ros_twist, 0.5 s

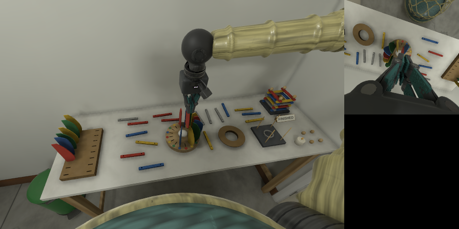R 526 -197 322, 9 -2 -100, 9 100 -1, 2. Base. Camera 127 -22 730, 66 -18 -73, -26 -97 0

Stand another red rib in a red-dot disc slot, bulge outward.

twist: {linear: {x: -0.002, y: -0.003, z: -0.181}, angular: {x: 0.00, y: 0.00, z: -0.01}}
gripper: {position: 0.000}
cmd_vel: {linear: {x: 0.000, y: 0.000}, angular: {z: 0.000}}
